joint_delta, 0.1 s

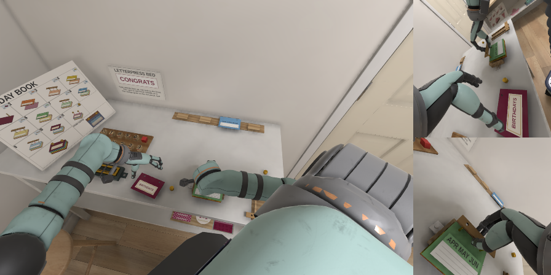R joints -3 35 -34 124 31 -123 131, 306 -282 875, 0 -1 -100, 63 -77 1, 15, tips 13 25 104, 18 53 105, 3 53 105. L joints 61 -1 -51 40 104 -77 -50, 457 -111 904, 0 0 -100, 27 96 0, 81, tips 13 10 103, 18 -89 104, 3 -90 105. Torso joints 373. Base. Head -40 49. Camera 63 -52 1500, 49 -42 -76, -64 -77 1

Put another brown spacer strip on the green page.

R501496490491485496504486t501505499i500497499m500499499 L500500500501500500501500 B500500500 E500500
